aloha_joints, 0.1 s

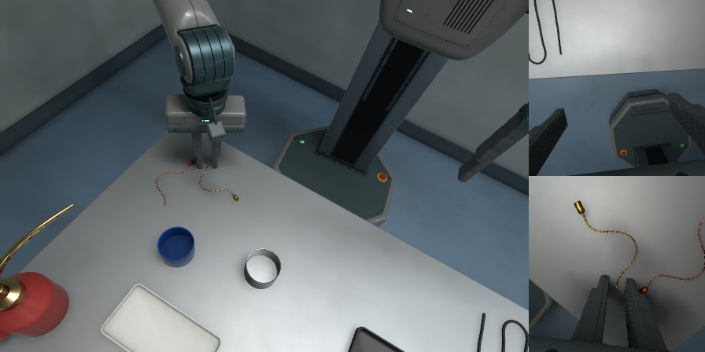R joints 91 52 -102 103 -92 79 -160, 597 -319 12, 0 1 -100, 52 -85 -1, 20. L joints 105 35 -86 107 -75 98 -107, 558 153 232, 0 0 -100, 0 -100 0, 128. Torso joints 672. Camera 930 -124 568, -54 -11 -83, -41 90 14
[1.836, 0.617, -1.508, 1.860, -1.302, 1.714, -1.873, 1.00, 1.593, 0.905, -1.778, 1.796, -1.599, 1.377, -2.799, 0.15, 0.672]

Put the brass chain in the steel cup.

[1.836, 0.616, -1.508, 1.860, -1.302, 1.713, -1.873, 1.00, 1.593, 0.904, -1.778, 1.796, -1.599, 1.377, -2.798, 0.00, 0.672]
